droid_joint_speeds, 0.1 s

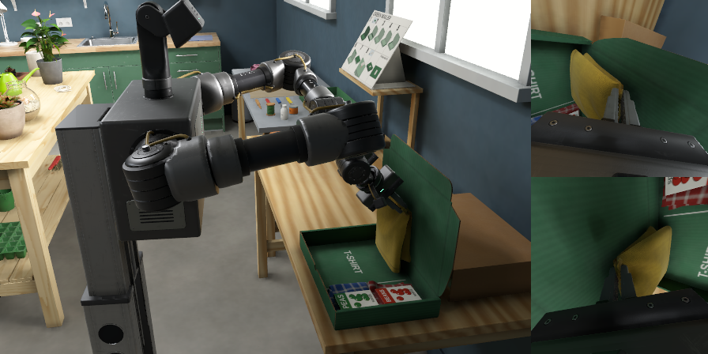R joints 101 -1 -116 91 -51 -34 81, 644 47 1034, 69 20 -69, -70 -6 -72, 7. L joints 98 32 -111 113 -56 -44 75, 630 187 1032, 72 -7 -69, 70 7 71, 6. Torso joints 800. Base. Camera 222 -1112 1658, 5 91 -41, 100 -7 -2

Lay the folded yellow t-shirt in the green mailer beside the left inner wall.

[-0.08, 0.00, -0.03, 0.11, -0.03, -0.15, 0.08, 0.95, -0.09, -0.02, -0.03, 0.12, -0.04, -0.17, 0.12, 0.95, 0.000, 0.000, 0.000, 0.00]
